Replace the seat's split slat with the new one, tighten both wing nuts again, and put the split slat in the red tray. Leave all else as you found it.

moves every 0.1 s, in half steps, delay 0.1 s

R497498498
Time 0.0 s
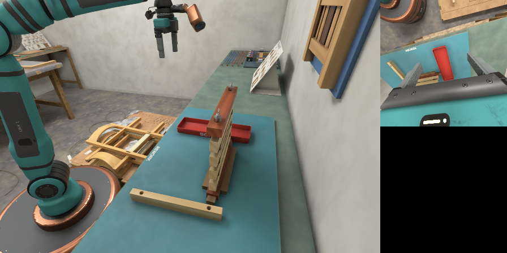C533 R474539452500600500537500593110

R510498485500510500500
R528498463500526500500
R554498435500546500500
R574500413500562500500
R588500396500572500500
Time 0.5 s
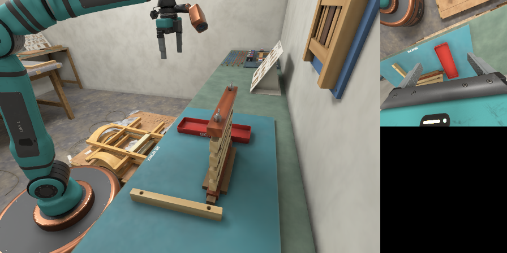C533 R479539446500600500551500586110

R593500389500578500460
R595500386498580499460
R595500386498580499463
R596500384498580499500
R598500385498580499500
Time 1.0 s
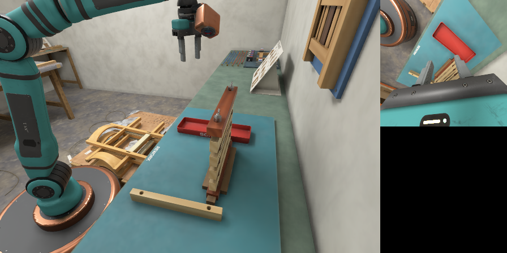C533 R500540422500600500590500543052

R595502386498578499500
R594502388498578499500
R590506394500574500500
R581506403500568500500
R569510417500558500500
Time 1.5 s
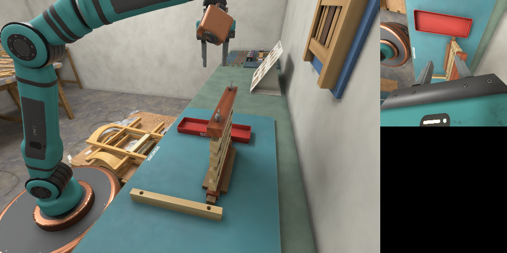C533 R519541401500600500600500492052

R554510432498548499500
R538512451498536499500
R524512468498524499500
R512510482500514500500
hold
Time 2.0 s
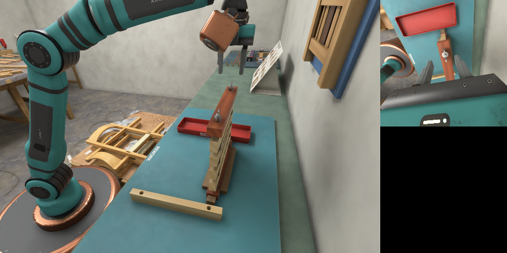C533 R527544391500600500595500468052

hold
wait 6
R497496498
R494494498
hold
hold
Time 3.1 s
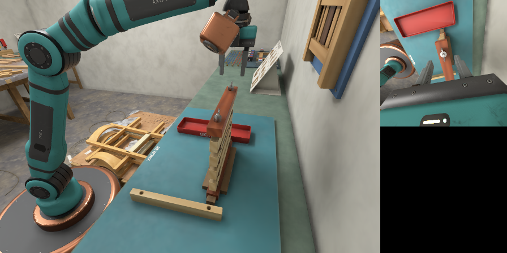C533 R527544390500600500594500467052

hold
hold
R497524501500504500500
R499550502500506500500
R499564502
R499560502
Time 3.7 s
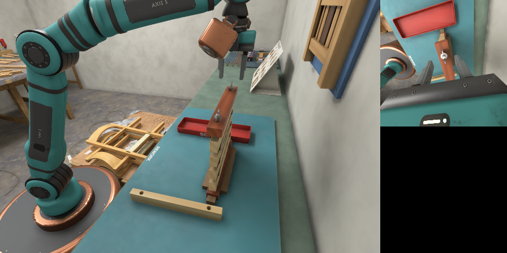C533 R527548391500600500594500465052

R498540499
hold
hold
hold
hold
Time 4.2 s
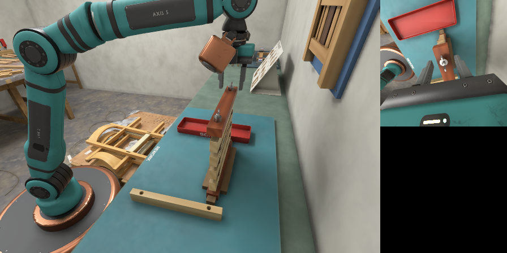C533 R527555391500600500593500464052

R496498499500500500460
R496498499500500500460
R496498499500500500460
R498498499500500500476
hold
hold
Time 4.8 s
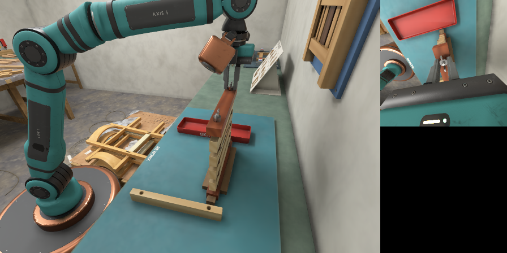C533 R527555391500600500593500464017

hold
hold
R496496499501456498500
R496496499501410498500
R496496499501372498500
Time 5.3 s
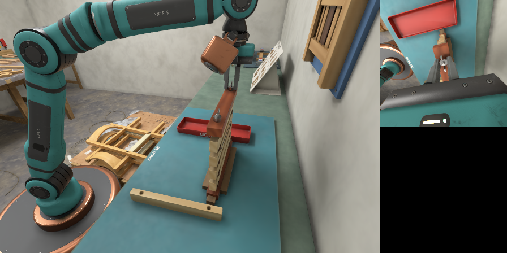C533 R527555391500600500596500473017

R497496501501358498500
R498496499500354500500
R498496499500354500500
R496496499501354498500
R496496499501354498500
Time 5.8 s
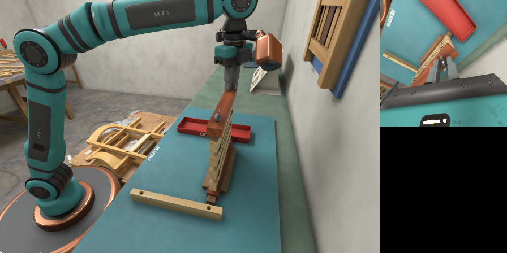C533 R527555391500600500570501572017

R496496499501352498500
R497496498502352501500
R497496498502352501500
R497496498502352501500
R497496498502352501500
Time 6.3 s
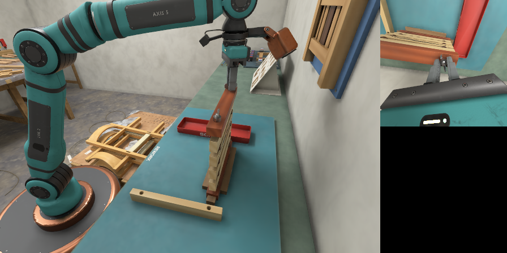C533 R527555391500600499486501599017

R497496498502352501500
R497496498502354501500
R497496498502354501500
R497496498502354501500
R497496498502352501500
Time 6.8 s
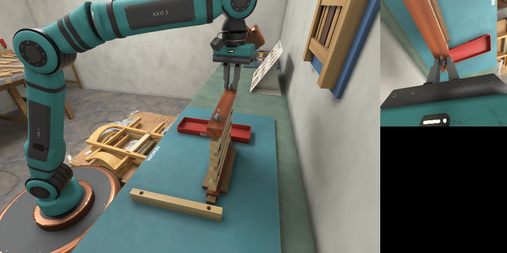C533 R527555391500600499405500531017

R497496498502352501500
R497496498500352500500
R497496498499352502500
R497496498499352502500
R497496498499354502500
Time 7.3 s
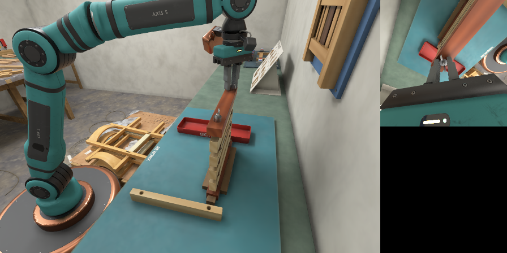C533 R527555391500600500424500435017

R497496498499360502500
R497496498499398502500
hold
hold
R497496498498492499500
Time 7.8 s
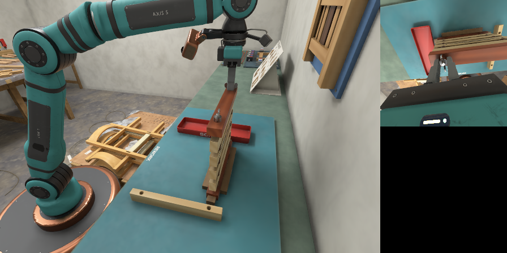C533 R527555391500600500477500403017

hold
hold
hold
R497496498500506500533
R497496498500516500500
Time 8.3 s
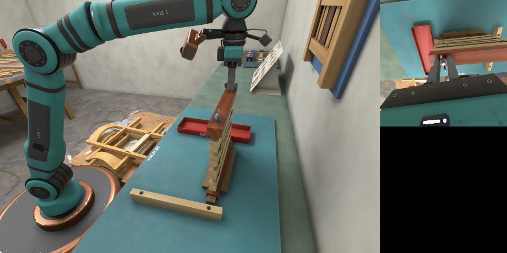C533 R527555391500600500479500402021

R498498499500554500500
R498498499500596500500
R497498501500628500500
R496498499500644500500
R496498499500648500500
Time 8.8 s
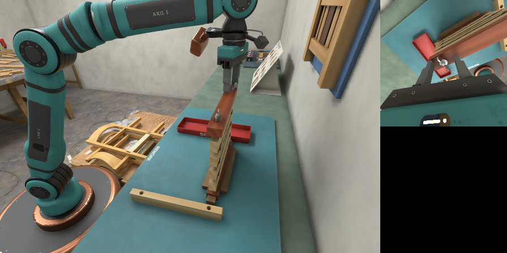C533 R527555391500600500434500425050

R497496498500650500500
R498496499500650500500
R498496499500652500500
R498498499499652497500
R497498498499650497500
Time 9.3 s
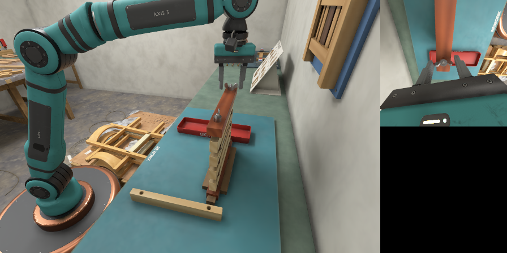C533 R527555391499600500402499519050

R496496499499650497500
R496496499500650500500
R497496501500650500500
R498498499500650500500
R498498499498650499500
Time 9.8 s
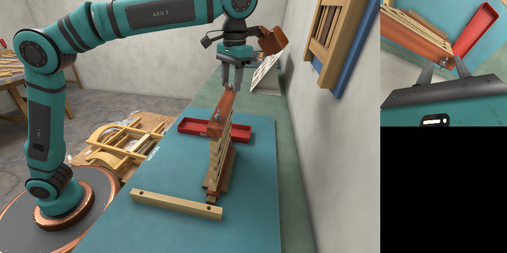C533 R527555391499600500476499597050

R497496498498650499500
R497496498498650499500
R498496499500650500500
R498498499500650500500
R497498501500650500500
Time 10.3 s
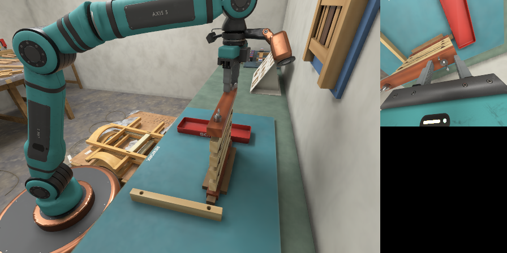C533 R527555391500600500563500577050

R497498501500650500500
R496496499500650500500
R498496499500650500500
R498496499499650502500
R498496499499650502500
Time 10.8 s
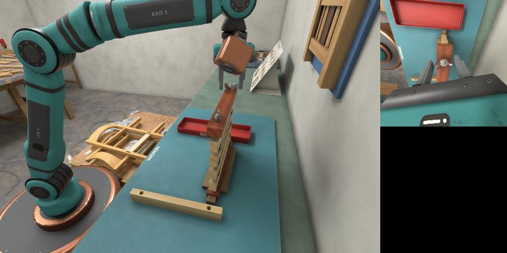C533 R527555391501600500597499475050

R498498499500650500500
R497498498500652500500
R497498498500644500500
R497496498502610501500
R498496499502570501460
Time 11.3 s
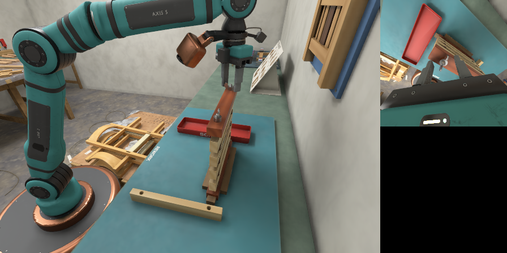C533 R527555391500600499532499405050

R497496498502534501460
R496498499500508500460
R496498499500462500500
R496498499500416500500
R498498499500380500500
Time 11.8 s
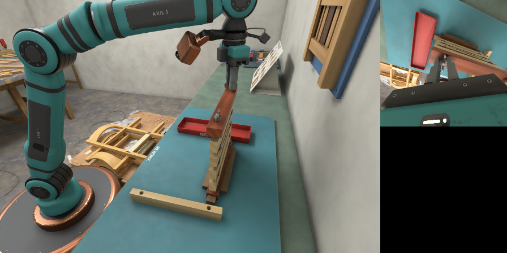C533 R527555391500600500534500406016

R498498499500364500500
R497498498500358500500
R496498499500358500500
R496498499500356500500
R496498499500358500500
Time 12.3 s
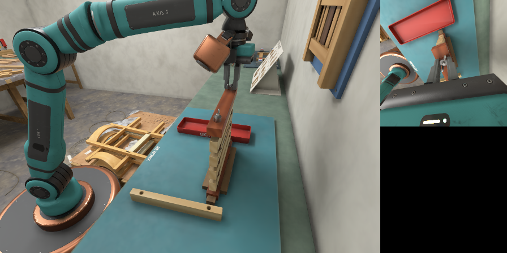C533 R527555391500600500593500464016

R497498498500356500500
R497498498500358500500
R497498498500358500500
R496498499500358500500
R496498499500356500500
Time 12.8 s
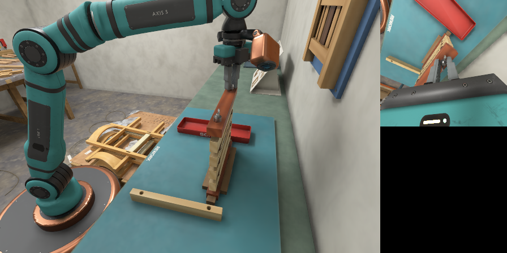C533 R527555391500600500582500558016

R496498499500356500500
R497498498500356500500
R498498499500358500500
R498498499500358500500
R497498498500358500500
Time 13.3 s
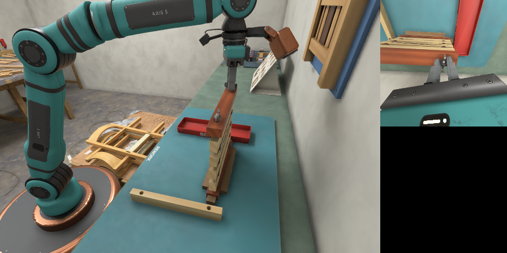C533 R527555391500600500497500600016

R497498498500358500500
R497498498500356500500
R497498498500356500500
R497498498500356500500
R497498498500358500500
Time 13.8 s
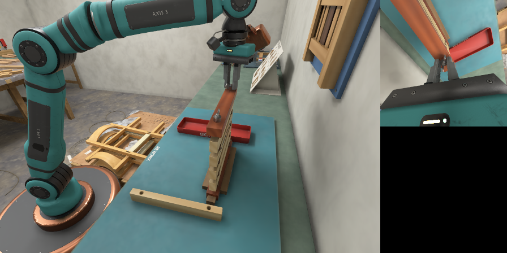C533 R527555391500600500410500544016

R497498498500358500500
R498498499500358500500
R498498499500358500500
R498498499500358500500
R497498498500356500500
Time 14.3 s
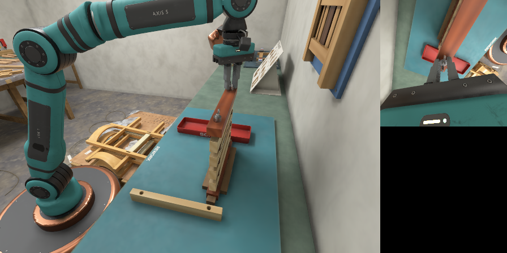C533 R527555391500600500413500450016

R497498498500356500500
R497498498500364500500
R497498498500402500500
R497498498500444500500
hold
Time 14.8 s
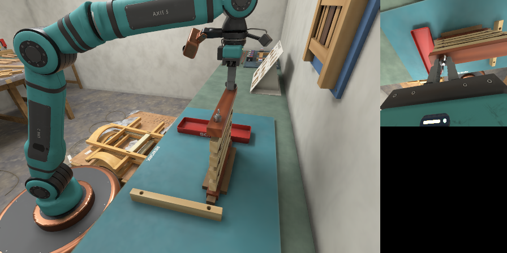C533 R527555391500600500476500403016

hold
hold
hold
R497498498500504500534
R497498498500516500500
R496498499500552500500
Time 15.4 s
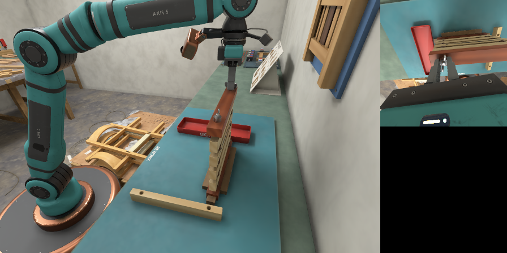C533 R527555391500600500479500402020

R497496501500592500500
R497496501500620500500
R498496499500634500500
R498498499498638499500
R497496498499640497500
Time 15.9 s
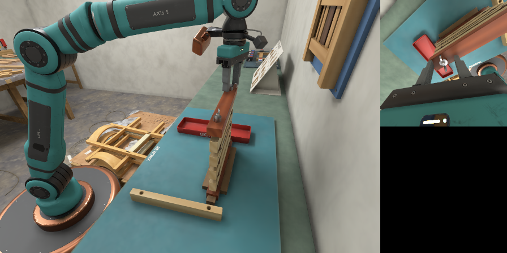C533 R527555391499600500429499430050

R496496499499642497500
R496496499501642498500
R497496501501642498500
R498498499501640498500
R498498499500640500500
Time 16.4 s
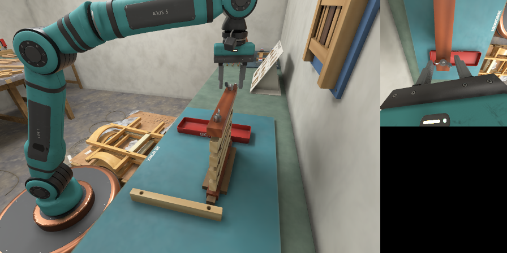C533 R527555391500600500402500519050

R497498498500640500500
R497496498500640500500
R498496499498640499500
R497496501498642499500
R497496501498642499500
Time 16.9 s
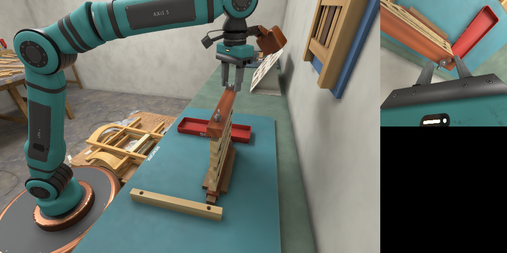C533 R527555391499600500469500595050

R496498499500642500500
R497496498500640500500
R497498498500640500500
R498498499498634499500
R498498499498604499500
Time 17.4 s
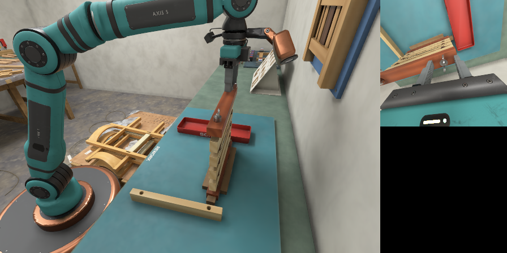C533 R527555391500600501553500585050

R497496501498566499460
R497496501500532500460
R497496498500506500462
R497498498500460500500
R497496498500414500500
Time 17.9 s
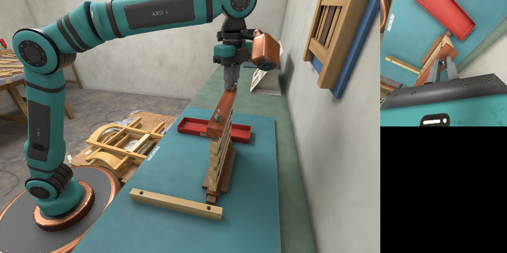C533 R527555391500600500586500552016

R497496498500378500500
R497496498500362500500
R497496498500358500500
R497496498500358500500
R498496499500356500500
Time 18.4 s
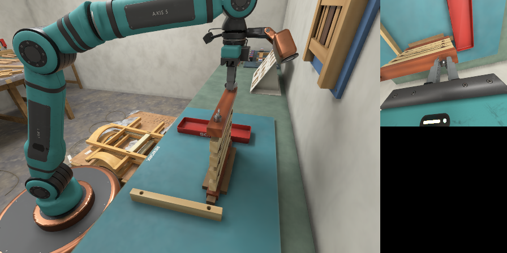C533 R527555391500600500520500598016

R498496499500356500500
R497496501500356500500
R497496501500356500500
R496496499500356500500
R498496499500354500500
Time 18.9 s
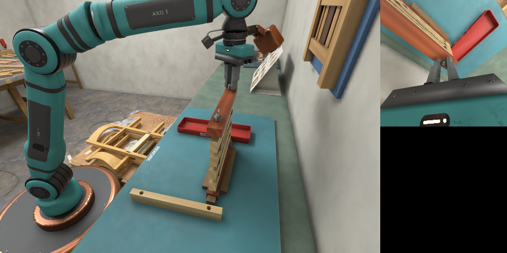C533 R527555391500600500436500577016

R498496499500354500500
R498498499500356500500
R497496501500356500500
R496496499500356500500
R497496501500356500500
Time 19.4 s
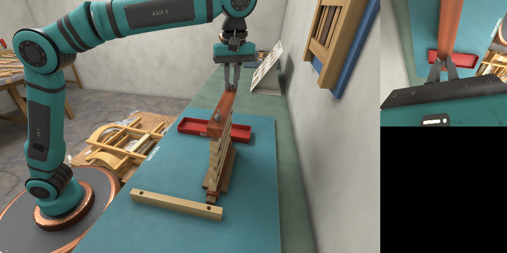C533 R527555391500600500401500489016

R498496499499356502500
R498498499499356502500
R498496499499362502500
R496496499500398500500
hold
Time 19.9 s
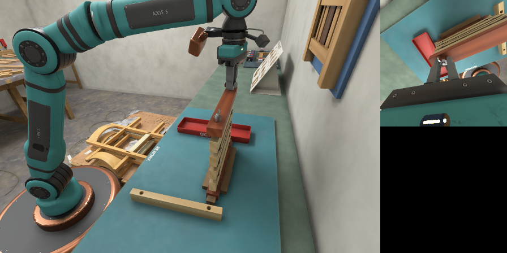C533 R527555391500600500463500407016

hold
hold
hold
hold
R498498499499504502534
R498498499499514502500
